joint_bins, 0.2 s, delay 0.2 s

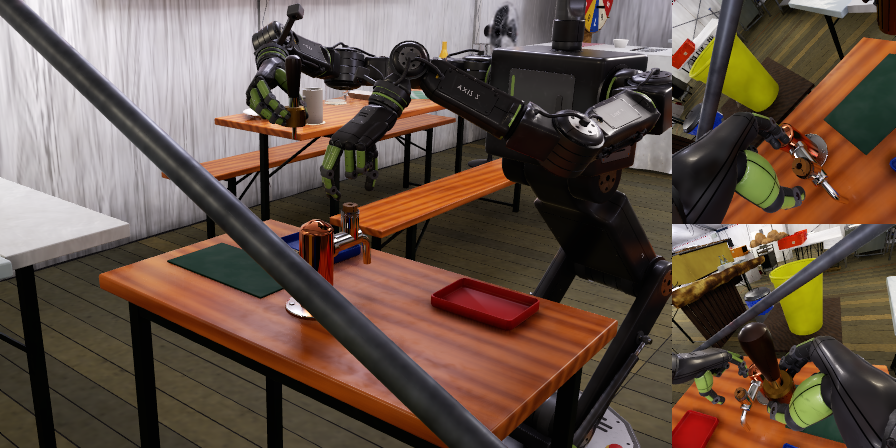R joints 93 41 -75 65 -63 55 -154, 638 -138 1089, -13 76 -64, 99 17 0, 34, tips 15 22 124, 24 71 126, 6 71 125, -10 43 56, -22 42 51. L joints 81 9 -56 69 40 -90 44, 639 34 991, -1 0 -100, -100 3 1, 59, tips 15 -10 124, 24 -84 125, 6 -85 125, -10 -41 66, -21 -39 59. Torso joints 349. Camera 1394 941 1315, -59 -74 -31, -78 62 1

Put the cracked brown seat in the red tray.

128 128 128 128 128 128 128 50 128 128 128 128 128 128 128 128 128 128 128 128 128 128 128 124 128 127 130 126 130 130 93 128 117 128 128 138 128 127 137 128 128 128 128 128 128 128 128
